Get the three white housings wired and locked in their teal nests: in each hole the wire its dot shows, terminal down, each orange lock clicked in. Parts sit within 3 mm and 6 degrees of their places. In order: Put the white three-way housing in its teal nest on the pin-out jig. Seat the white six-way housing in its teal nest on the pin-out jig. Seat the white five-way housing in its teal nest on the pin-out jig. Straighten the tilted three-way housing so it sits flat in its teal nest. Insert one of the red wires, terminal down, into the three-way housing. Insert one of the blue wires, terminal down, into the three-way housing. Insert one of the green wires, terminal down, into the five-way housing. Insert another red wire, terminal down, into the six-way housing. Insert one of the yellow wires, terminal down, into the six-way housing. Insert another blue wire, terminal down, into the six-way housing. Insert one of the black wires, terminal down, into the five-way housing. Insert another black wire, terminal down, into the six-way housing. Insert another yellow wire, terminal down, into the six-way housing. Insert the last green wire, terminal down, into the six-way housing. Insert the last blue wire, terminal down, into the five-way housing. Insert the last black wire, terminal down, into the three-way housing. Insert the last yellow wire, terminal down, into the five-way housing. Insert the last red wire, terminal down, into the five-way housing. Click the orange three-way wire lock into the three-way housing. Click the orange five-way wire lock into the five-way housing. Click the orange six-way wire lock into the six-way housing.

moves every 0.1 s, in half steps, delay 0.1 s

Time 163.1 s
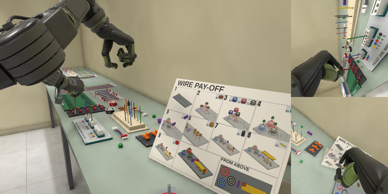C515 R483529436500600499589500545007t517531607i518562608m507544574r490540566l479539560e455508353 L416571536469559575408501462000t515462625i516447626m507456571r490460563l479461557e363523549

L540498412e605430434
L539498411498500494500e595444427
L539496411498500494500e588452419
L539496411498500494500e579452412
L539498411500500494500e571454404
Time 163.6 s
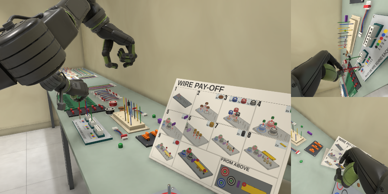C515 R484529435500600499589501545007t517531607i518562608m507544574r490540566l479539560e455508353 L427571512472560575408505461000t515462625i516447626m507456571r490460563l479461557e388507528

L536498418e557454401
L534498434498500496500e541464414
L534500456e527484444
L535504479
L539508499
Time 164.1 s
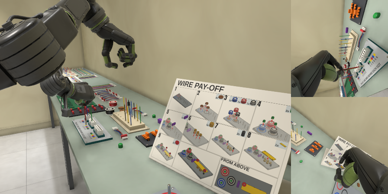C515 R484529435500600500589500545007t517531607i518562608m507544574r490540566l479539560e455508353 L437572496473561575408508461000t515462625i516447626m507456571r490460563l479461557e399501508

L542510513
L537510517
L526508515
L515504511
hold
